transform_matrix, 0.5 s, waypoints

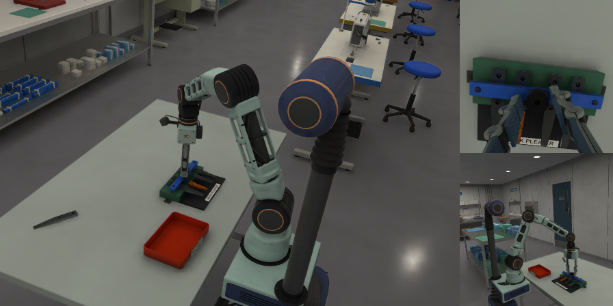R 401 -233 936, 0 -1 -100, 38 -92 1, 41. Base. Camera -122 1035 1828, 24 -83 -51, -93 -34 12
matrix: 0.925 0.381 -0.004 0.401 0.381 -0.925 -0.007 -0.233 -0.007 0.005 -1.000 0.936; gripper: 0.041
base: 0.000 0.000 0.000

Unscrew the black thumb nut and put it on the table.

matrix: 0.783 -0.622 -0.009 0.401 -0.622 -0.783 -0.008 -0.234 -0.002 0.012 -1.000 0.937; gripper: 0.001
